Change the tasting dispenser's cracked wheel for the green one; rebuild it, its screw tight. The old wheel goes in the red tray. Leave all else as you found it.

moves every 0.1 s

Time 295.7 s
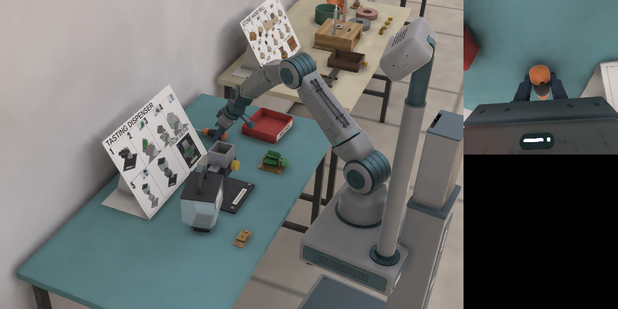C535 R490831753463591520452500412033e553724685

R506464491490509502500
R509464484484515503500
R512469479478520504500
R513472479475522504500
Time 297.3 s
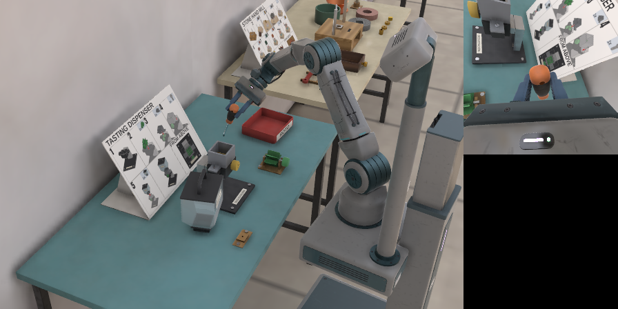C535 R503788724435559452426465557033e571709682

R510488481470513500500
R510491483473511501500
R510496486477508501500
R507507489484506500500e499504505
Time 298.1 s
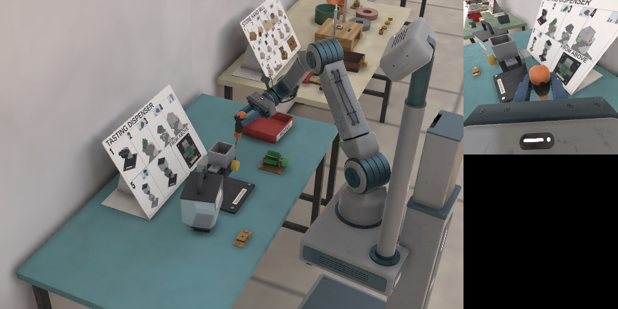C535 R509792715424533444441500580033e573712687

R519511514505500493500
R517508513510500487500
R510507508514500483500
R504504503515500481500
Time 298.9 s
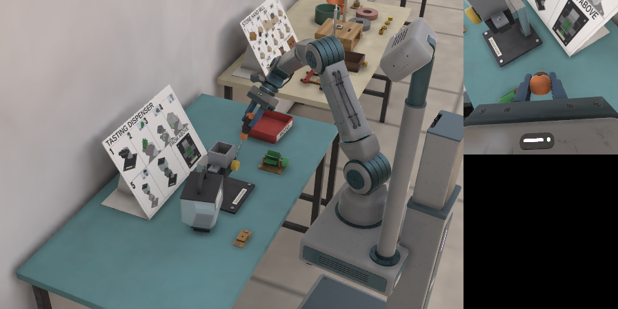C535 R517797721454582465440500580032e570703671

R501501501516500479500
R501501501512500484500
R500500501508500490500
R500500500504500495500
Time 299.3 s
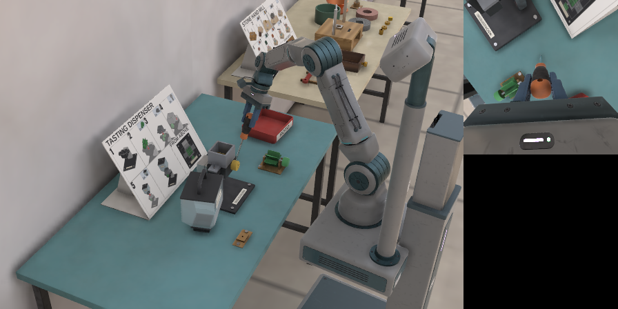C535 R517797721475595482440500580032e567701662

hold
hold
R501494500500500499490
R500485500
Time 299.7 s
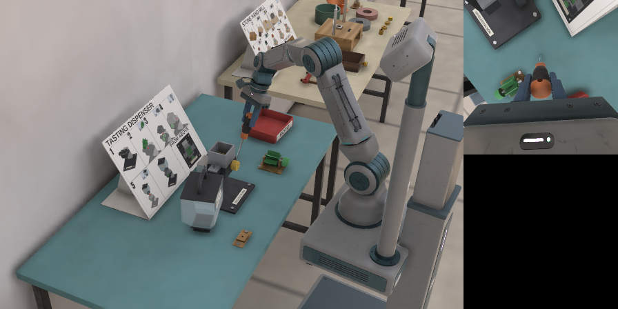C535 R518796722477596483440500580032e567700662

R499473498500501500500
R499464494500501499500
R499457485501503497500
R496454476502505495500
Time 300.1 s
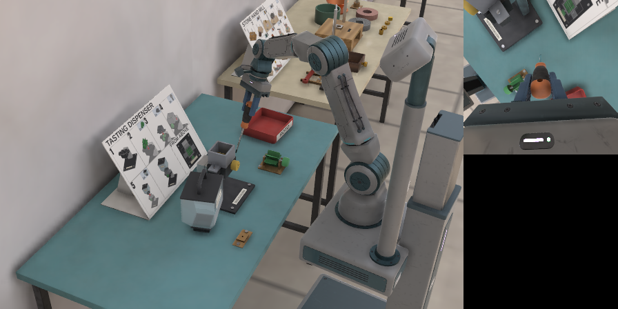C535 R517782719479596484443501582031e571696656

R492453470503507494500
R488455467504508493500
R483457466504508492500
R480459465503508491500
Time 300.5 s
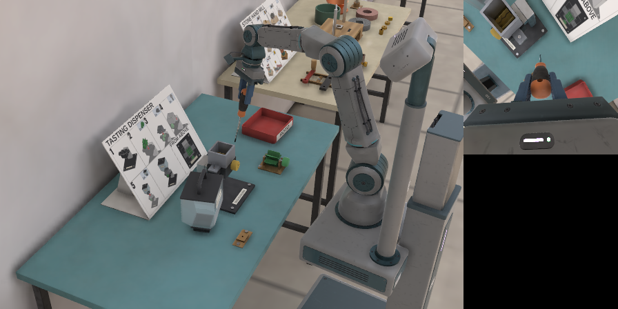C535 R512762705488599493452501588031e578692645

R478463464503509491500
R479467463504509492500
R484474465504508493500
R489484470502506494500
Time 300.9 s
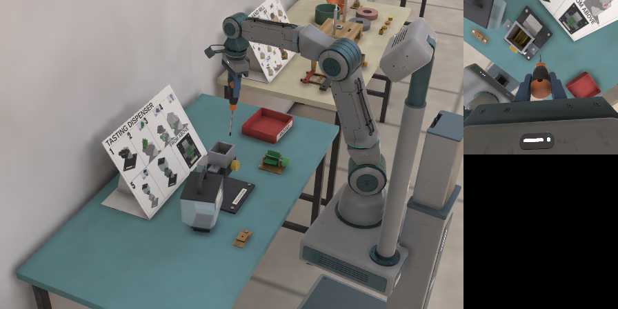C535 R503748690499600500464500593031e576692640

R493502479501504495500
R496517488501503497500
R498521494
R500517498
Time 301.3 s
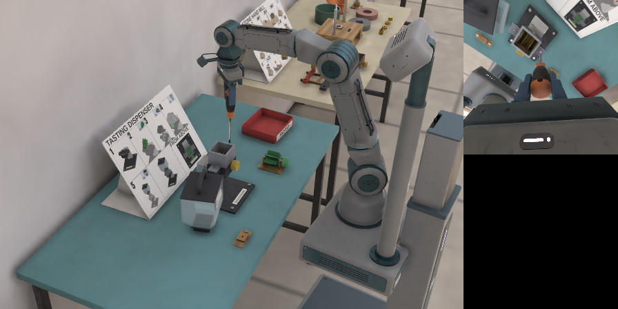C535 R501752684504600502469500595031e574692638

R500510500
hold
hold
hold
R499503500
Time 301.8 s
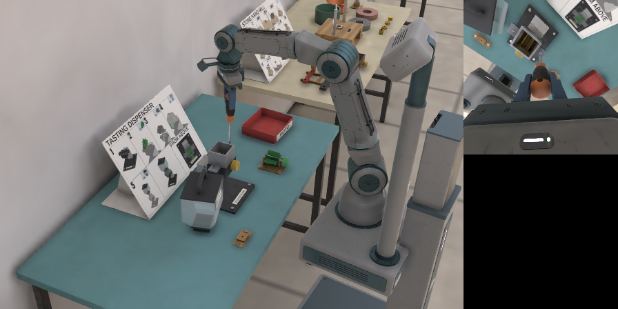C535 R501755684504600501469500595031e574692638

R497505499
R497504499
hold
hold
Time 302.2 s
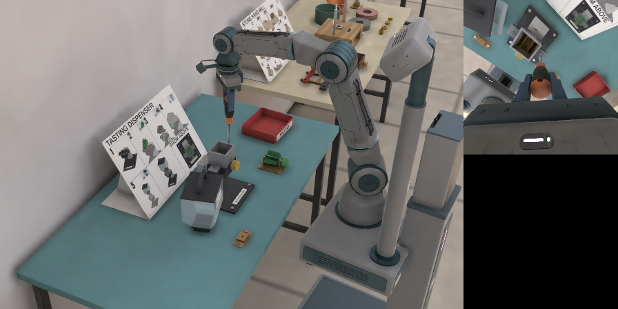C535 R500756683504600501469500595031e574692638

R502502500
R502505500
R502506500
R501506500
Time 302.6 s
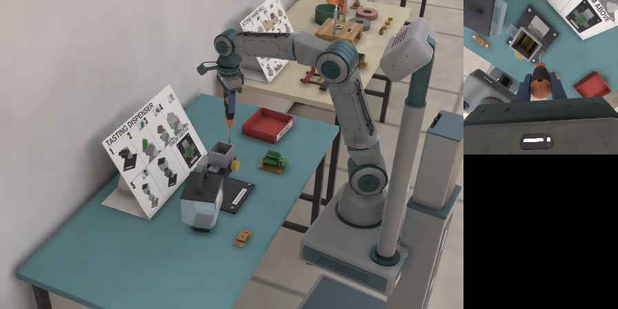C535 R501758683503600501469500595031e574692638

hold
hold
hold
R500504500501476499500
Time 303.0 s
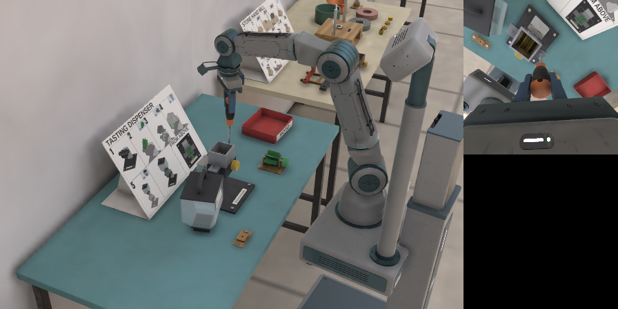C535 R501758683503600502465500594031e574692638

R500504500501451499500
R500504500501441500500
R500504500501440500500
R500503500501440500500
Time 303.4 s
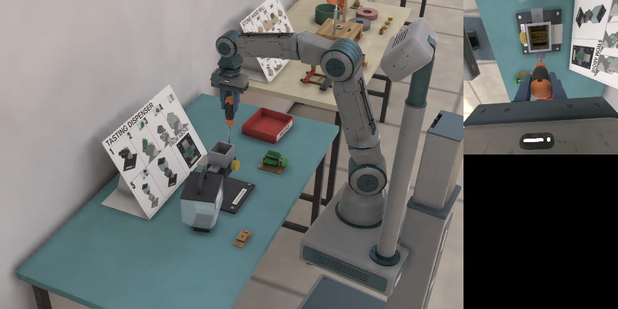C535 R501758683501600504406500533031e577691639

R500502500501440500500
R501502501501440500500
R501502501501440501500
R501502501501440501500
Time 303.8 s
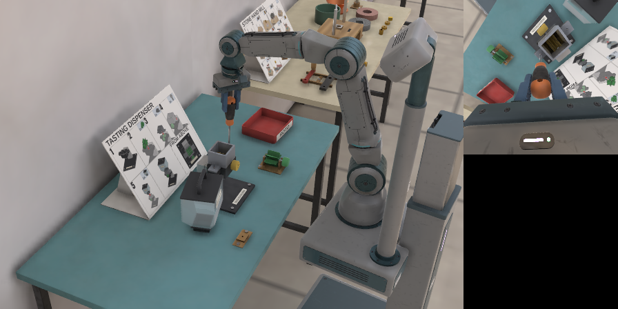C535 R501758683497600503415499447031e580691640

R500502501502440500500
R499502500502440500500
R500502501501440500500
R500502501501440501500
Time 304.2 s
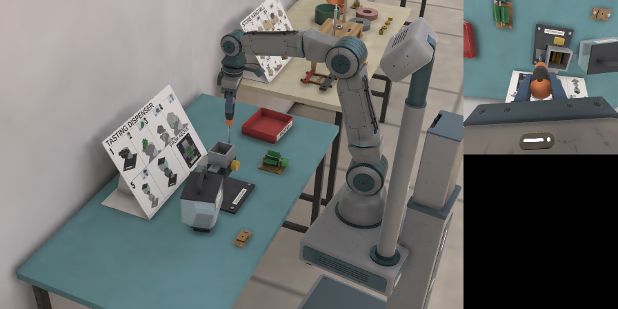C535 R501758683496600500488500401031e581691641

R500502501501440501500
R499502501501440501500
R499502501501440500500
R499502500501440501500
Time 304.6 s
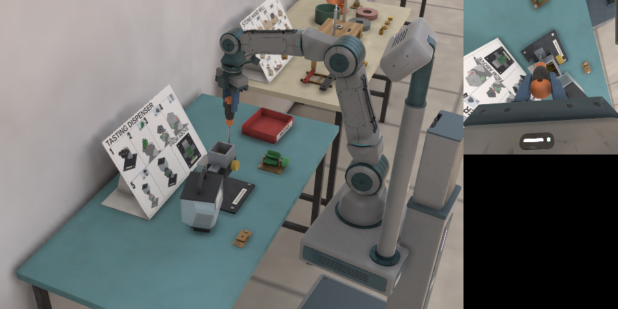C535 R501758684497600497570500428031e580691643

R500502500501440501500
R499502500501440501500e494502502
R499503500501440500500
R499503499501440500500
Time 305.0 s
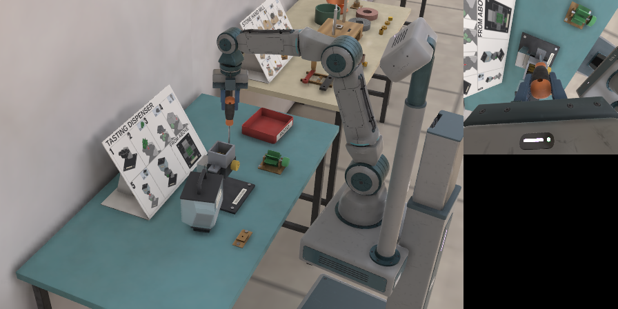C535 R501758684501600496600500510031e578692645

R500503500500444500500
R500503500500465500500
R500503500500487500500
hold
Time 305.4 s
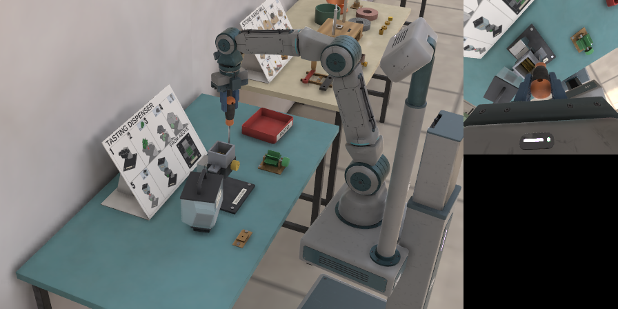C535 R501758684502600497587500550031e578692646

R500503500
R500502500
R500499500
R500495501499504500500
R501494501499525500500
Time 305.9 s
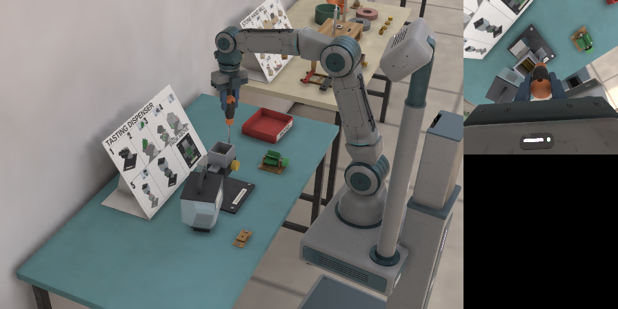C535 R501757684502600496590500544031e578692646

R501497500499547499500
R500499500499557499500
R500500500499559499500
R501500499499559499500
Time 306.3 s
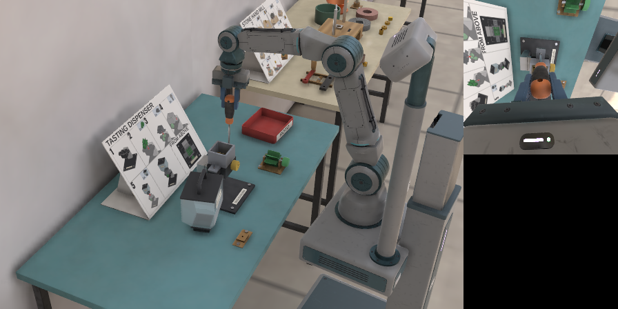C535 R501757684499600496592500462031e579692644

R501499500499559499500
R500499500499560499500
R500500499499560499500
R501500499499559500500
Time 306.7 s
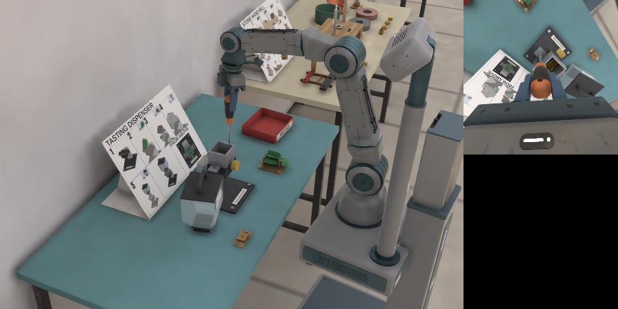C535 R501757683496600499528500404031e580691642

R501499500499559500500
R500499500499560499500
R499500499499560499500
R500500499499559499500
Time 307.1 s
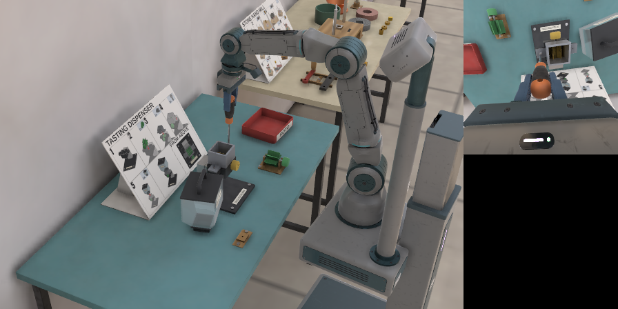C535 R501757683497600503442500418031e580690640

R501500500499559500500
R500500500499560500500
R499500499499560499500
R499500500499559499500
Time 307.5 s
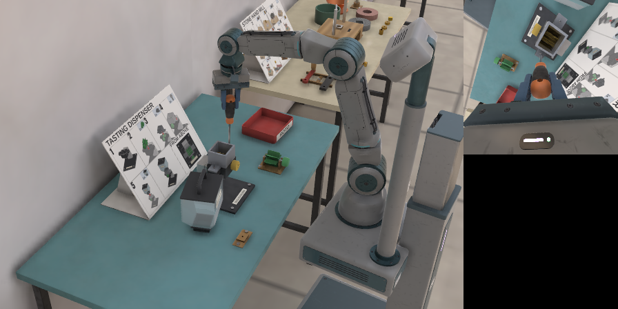C535 R501757683500600505400501494031e579691639

R499500500499559500500
R499500500499559500500
R500500500499560499500
R500500500499560499500
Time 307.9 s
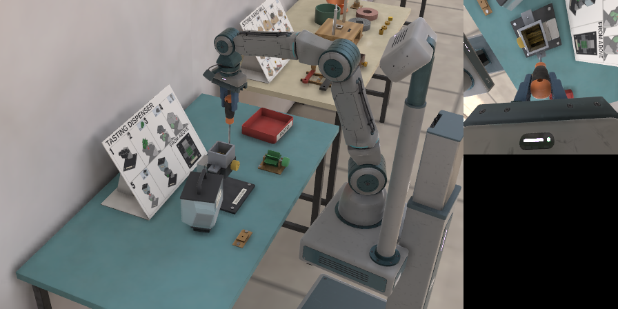C535 R501757683504600503433500574031e576692639

R500500500499555500500e492502495
R500504500500535500500
R500507500500508500500
R501505501500477500500
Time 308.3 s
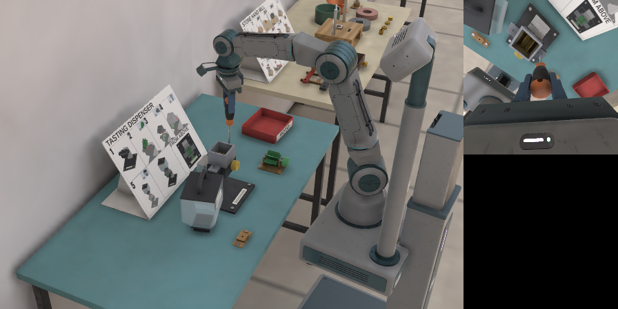C535 R501758683504600502462500593031e573692637

R501502500500453500500
R500502500501442500500
R500502500501440500500
R501502500501440500500
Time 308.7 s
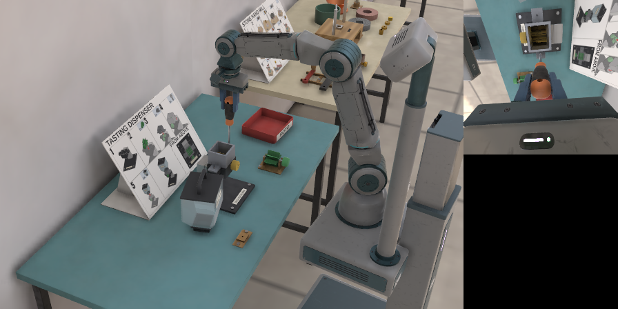C535 R501758683502600504406500534031e576692638

R501502500501439501500
R501502501501439500500
R500502501501439500500
R500502501501440500500
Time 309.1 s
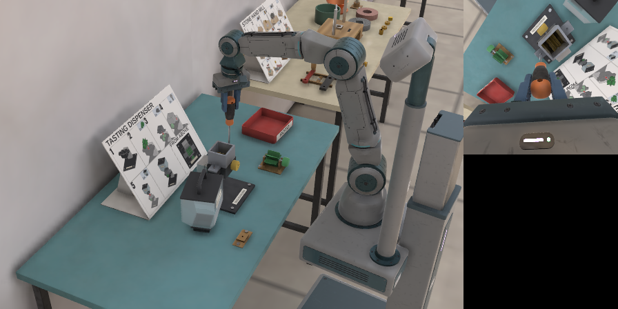C535 R501758683498600504415500447031e579691639

R500502501501440501500
R500502501502439501500
R500502500502439501500
R500502501502439500500
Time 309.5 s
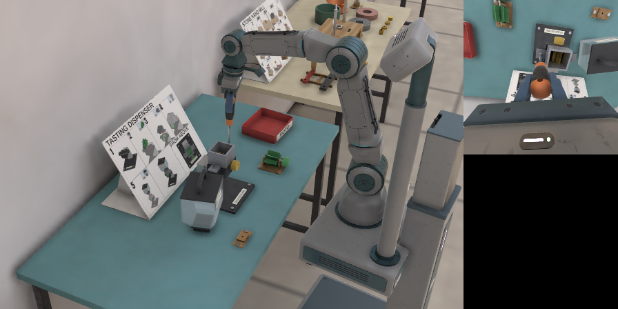C535 R501758683495600501488500401031e581690641

R499502501501439500500
R499502501501440500500
R500502501501440501500
R500502501501439501500
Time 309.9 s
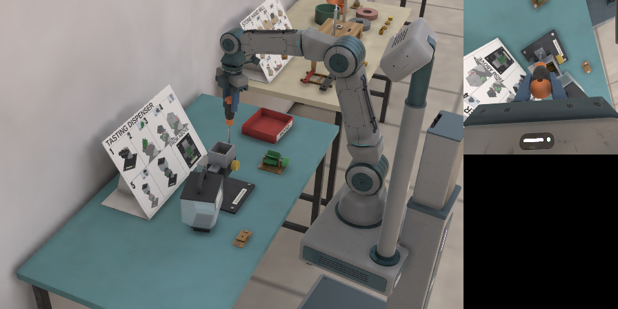C535 R501758684497600497569500428031e580691643

R500502500501439501500
R499502500502439501500
R499502500501439501500
R499502500501440500500
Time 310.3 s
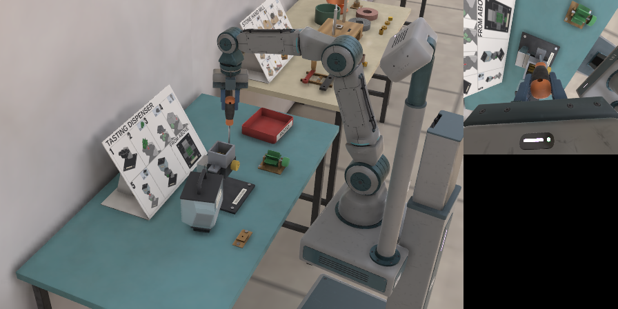C535 R501758684501600496600500510031e578692646

R500502500501444501500
R500502500501464501500
R500502501500486500500
hold
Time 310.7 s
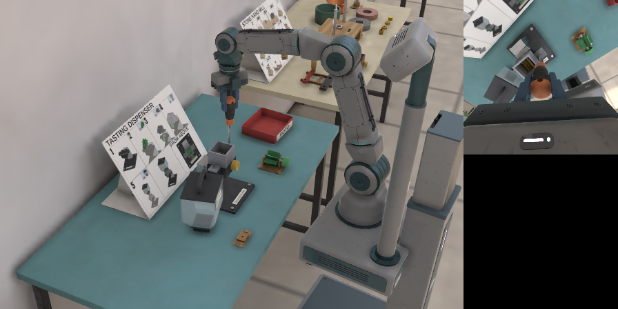C535 R501758684502600496587500550031e578692647

hold
R500498500
R500495500500504500500
R501495500499524500500
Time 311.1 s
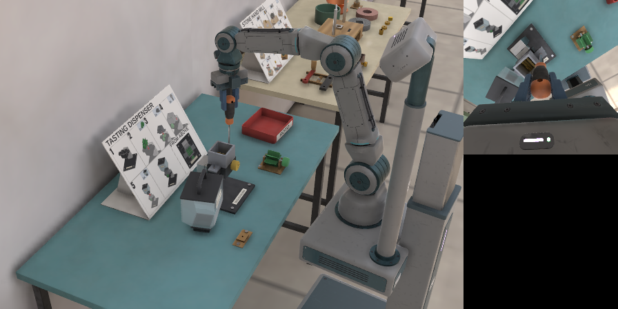C535 R501757684502600496590500544031e578692647

R501497500499547500500
R500499500499557499500
R500500500499559499500
R501500500499559499500
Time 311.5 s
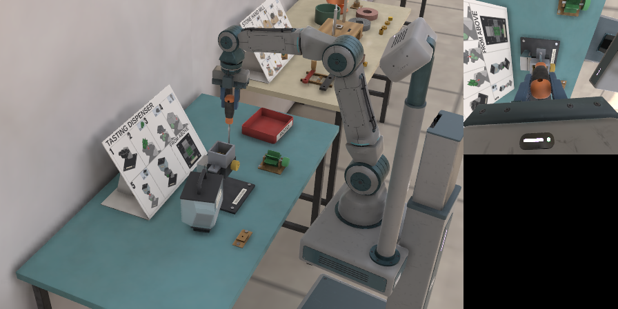C535 R501757684498600496592500462031e579691645

R501499500499559499500
R500499499499559499500
R500500499499560499500
R501500499499560500500
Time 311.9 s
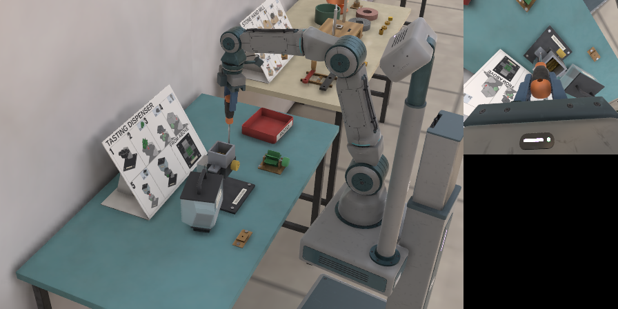C535 R501757684496600499528500404031e581691643

R501499500499559500500
R500499500499559499500
R499500499499560499500
R500500499499560499500
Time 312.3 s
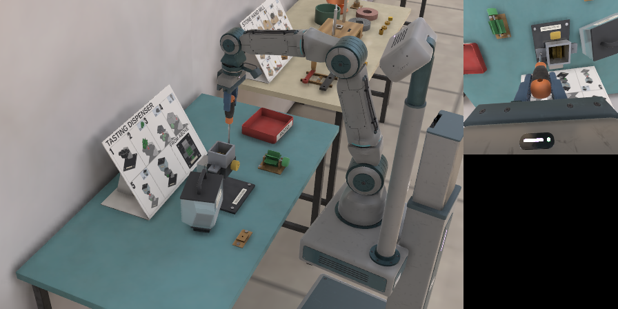C535 R501757683497600503442501418031e581690641

R501500500499559500500e496501494
R500500500499559500500
R499500499499560500500
R499500500499560499500
